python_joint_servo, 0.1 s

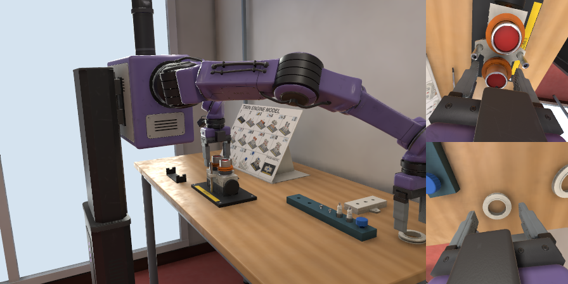R joints 99 62 47 61 -47 -74 -76, 523 -561 44, 0 0 -100, 100 -1 0, 78. L joints 101 20 69 129 -70 -83 41, 283 13 109, 1 0 -100, -100 2 -1, 66. Torso joints 795. Base. Camera -248 -1070 416, 42 89 -19, 90 -44 -4
right.servo_j([1.734, 1.080, 0.826, 1.067, -0.821, -1.293, -1.332])
right.gripper.move(0.078)
left.servo_j([1.761, 0.356, 1.199, 2.258, -1.214, -1.450, 0.708])
left.gripper.move(0.066)
torso.move(0.795)
base.move(0.000, 0.000, 0.000)

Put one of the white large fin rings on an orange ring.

right.servo_j([1.661, 1.046, 0.829, 1.012, -0.800, -1.233, -1.382])
left.servo_j([1.775, 0.360, 1.209, 2.264, -1.194, -1.455, 0.708])
